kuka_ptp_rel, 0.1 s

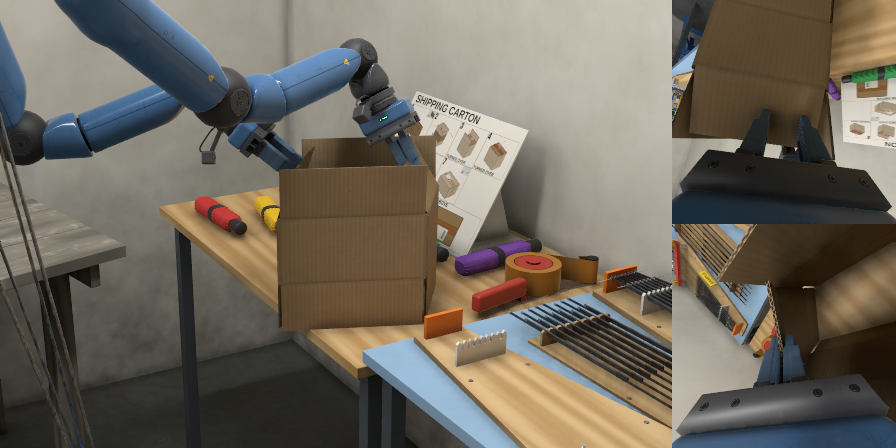R joints -7 42 57 -30 -89 -33, 713 -251 266, 21 -47 -86, -55 67 -50, 7. L joints -27 9 101 21 -62 -26, 553 -104 269, 50 -61 -61, 77 63 0, 40. Torso joints 781. Base. Camera -557 -1566 821, 60 72 -34, 77 -64 0

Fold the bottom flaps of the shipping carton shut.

R: PTP_REL {A1 0.03, A2 -0.06, A3 0.10, A4 0.02, A5 -0.03, A6 -0.10}
R: GRIP(47.1)
L: PTP_REL {A1 -0.58, A2 1.52, A3 -2.21, A4 -0.34, A5 0.85, A6 0.31}
